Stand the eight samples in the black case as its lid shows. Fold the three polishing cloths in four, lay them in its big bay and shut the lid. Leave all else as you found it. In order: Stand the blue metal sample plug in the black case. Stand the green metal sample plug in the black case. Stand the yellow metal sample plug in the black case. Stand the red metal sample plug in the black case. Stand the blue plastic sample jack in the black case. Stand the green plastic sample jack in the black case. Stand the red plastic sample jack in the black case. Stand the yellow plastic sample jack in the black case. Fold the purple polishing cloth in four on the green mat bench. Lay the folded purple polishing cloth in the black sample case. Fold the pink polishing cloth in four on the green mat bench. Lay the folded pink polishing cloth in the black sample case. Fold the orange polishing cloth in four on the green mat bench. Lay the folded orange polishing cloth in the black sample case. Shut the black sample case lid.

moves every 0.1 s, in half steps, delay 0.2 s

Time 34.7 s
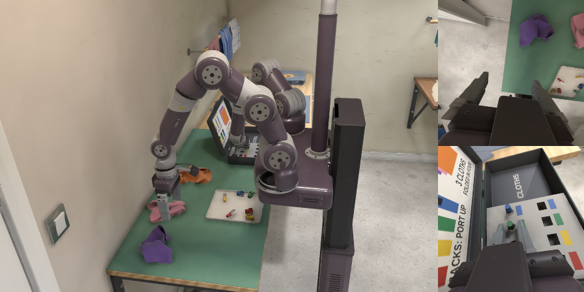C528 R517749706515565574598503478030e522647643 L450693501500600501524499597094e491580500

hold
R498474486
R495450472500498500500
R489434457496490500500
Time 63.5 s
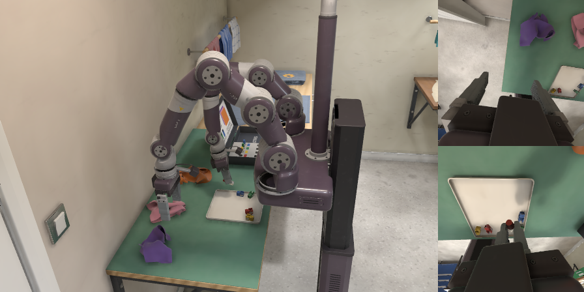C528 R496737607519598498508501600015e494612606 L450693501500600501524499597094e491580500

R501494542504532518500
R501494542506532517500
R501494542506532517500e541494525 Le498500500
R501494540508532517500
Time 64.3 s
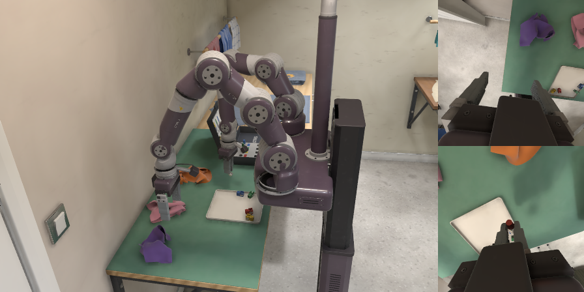C528 R497735625494600503551500586015e506609620 L450693501500600501524499597094e491580500

R507496545512530515500
R507496543514530514500
R509496543516532512500
R509496545516532512500
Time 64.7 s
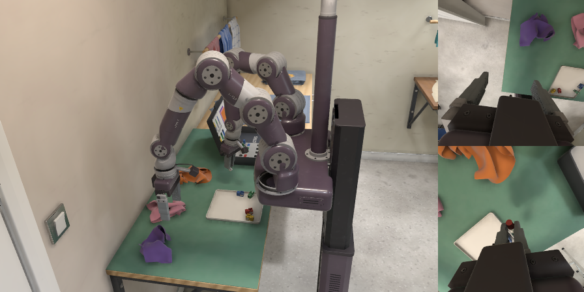C528 R497735634485598514569500573015e510610624 L450693501500600501524499597094e491580500

R511496545518530512500
R511496545518530512500
R513496545517532510500
R513498545519532510500
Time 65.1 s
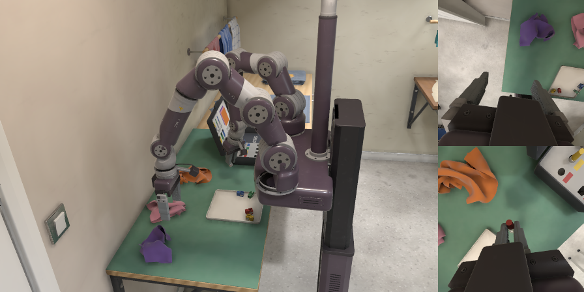C528 R499734644481594528583500555015e511611627 L450693501500600501524499597094e491580500

R513498545521530508500
R513498545521530506500
R516498546521530506500
R516498546521530506500
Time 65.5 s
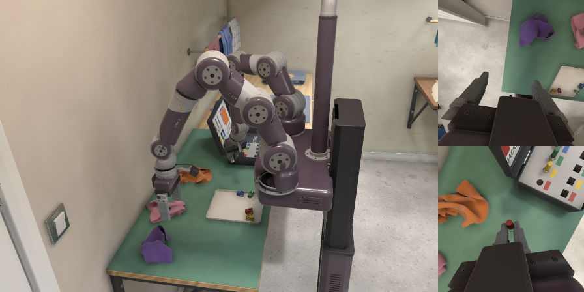C528 R502734654483588545594500535015e511615628 L450693501500600501524499597094e491580500

R517498544521530506500
R517498544523530503500
R519498544522530501500
R519498542522530501500
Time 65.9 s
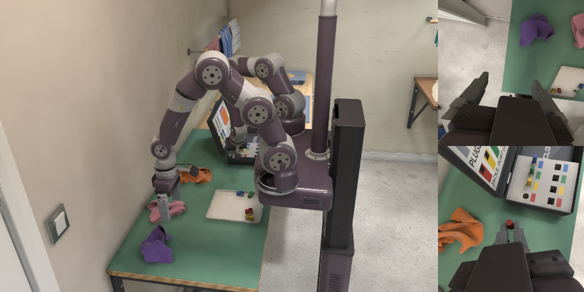C528 R505734664491580560599500514015e509619629 L450693501500600501524499597094e491580500

R519496544522530499500
R519498544524530499500
R520506546522528497500
R520516548520526496500
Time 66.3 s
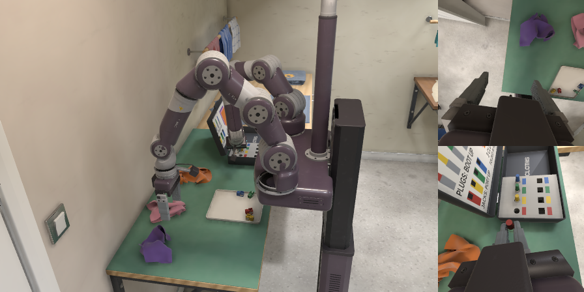C528 R509734673505570572600500492015e507625631 L450693501500600501524499597094e491580500

R520534550514518496500
R516546546508508499500
R510544535
R507532523500500500500
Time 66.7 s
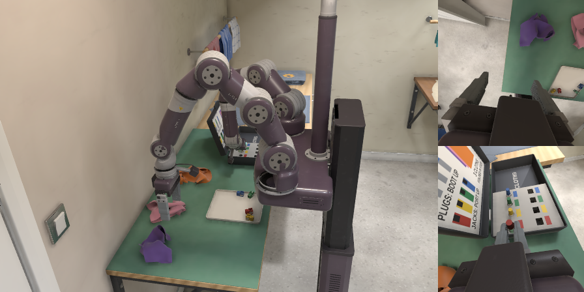C528 R512741684517562577598500479015e506637636 L450693501500600501524499597094e491580500

R503516512
hold
hold
hold
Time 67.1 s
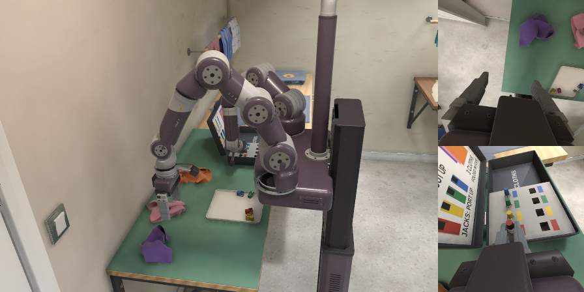C528 R513745688517562577598500479015e507641639 L450693501500600501524499597094e491580500

R502500498
hold
R502500498500500502500
R500502498
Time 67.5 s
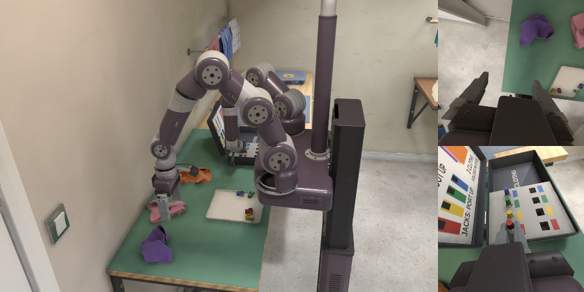C528 R513745687517562577598500479015e507641639 L450693501500600501524499597094e491580500

R500504500500500502500
hold
R502502498
R502506498
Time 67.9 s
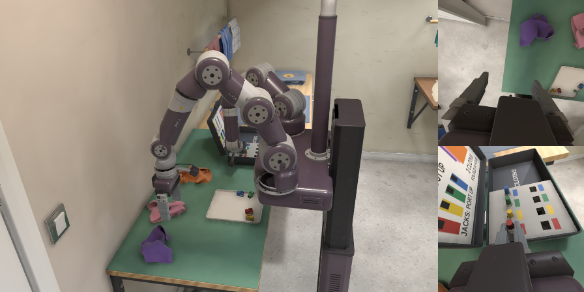C528 R513746688516562577598501479015e507642639 L450693501500600501524499597094e491580500

R502508498
R500508500
R500508500
hold
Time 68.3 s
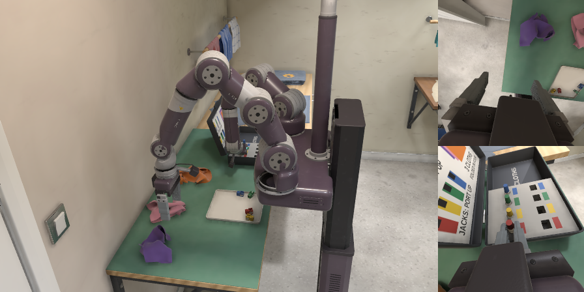C528 R513748687516562577598501479015e507644639 L450693501500600501524499597094e491580500

hold
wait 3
R502496498
hold
hold
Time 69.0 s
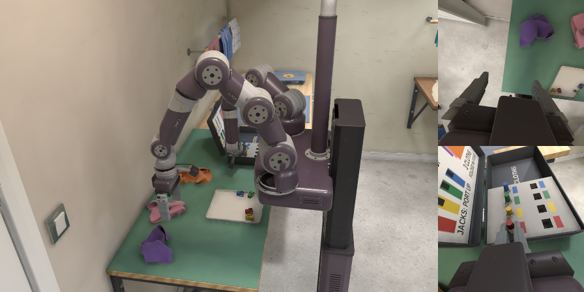C528 R513749687516562577598501479015e507644639 L450693501500600501524499597094e491580500

hold
R502498498500500500515
hold
hold
hold
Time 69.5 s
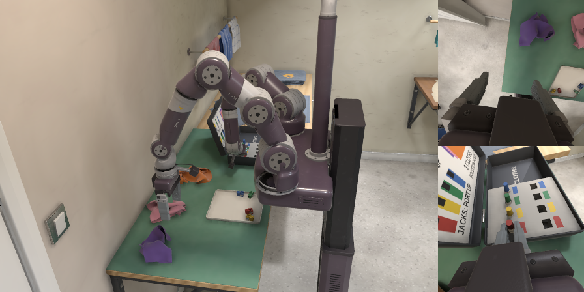C528 R512748687516562577598501479030e507644639 L450693501500600501524499597094e491580500

hold
hold
R498476486
R495452472498498500497
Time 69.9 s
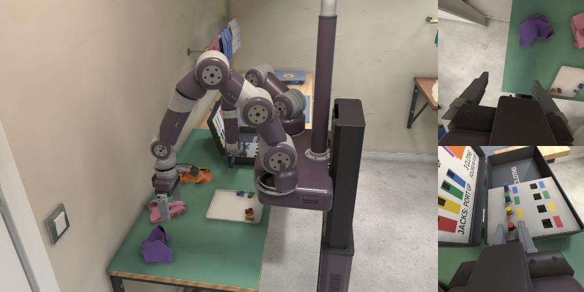C528 R513748687516562577598501479030e507644639 L450693501500600501524499597094e491580500

R491436457492492503500
R489434445486488504500
R491452445480482502500
R492476453474478501500
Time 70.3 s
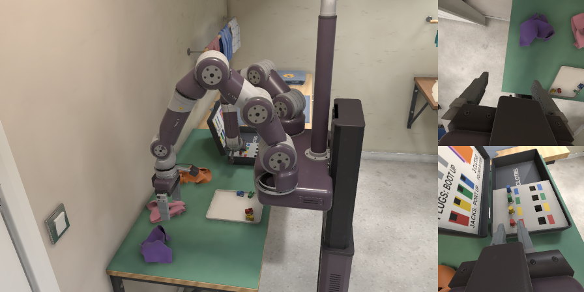C528 R511737679511566574599501484027e507630634 L450693501500600501524499597094e491580500

R493492459472476501500
R493496461472474501500
R495498458472474499500
R495498456471474497500
